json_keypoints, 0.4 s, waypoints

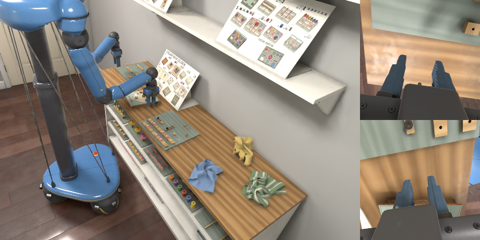R 474 -92 887, 0 0 -100, -95 -33 0, 26. L 336 472 904, 6 4 -100, 25 -97 -3, 44. Base. Camera 117 -1449 1862, 31 73 -61, 94 -32 10
{"right": {"points": [473.7, -92.7, 1006.9, 495.3, -84.6, 886.9, 452.1, -99.6, 886.8]}, "left": {"points": [329.3, 467.1, 1023.9, 344.6, 441.1, 903.3, 328.3, 503.4, 905.0]}, "base": [0.0, 0.0, 0.000]}

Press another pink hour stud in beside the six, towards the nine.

{"right": {"points": [466.5, -209.5, 999.3, 489.4, -211.9, 879.4, 443.9, -207.7, 879.3]}, "left": {"points": [329.3, 467.2, 1023.8, 344.6, 441.3, 903.2, 328.3, 503.5, 905.0]}, "base": [-0.1, -0.1, 0.000]}
